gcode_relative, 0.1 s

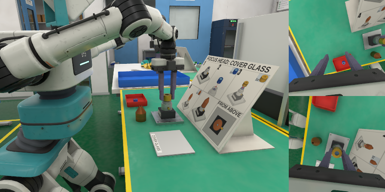R 458 100 903, 0 0 -100, 96 27 0, 39. L 437 361 978, 0 0 -100, 0 -100 0, 70. Base. Camera 361 -658 1139, 0 96 -29, 100 0 -1

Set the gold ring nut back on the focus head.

T1 G91 G1 X0.0 Y0.0 Z0.0 A0.0 B0.0 C-4.7 S53.5
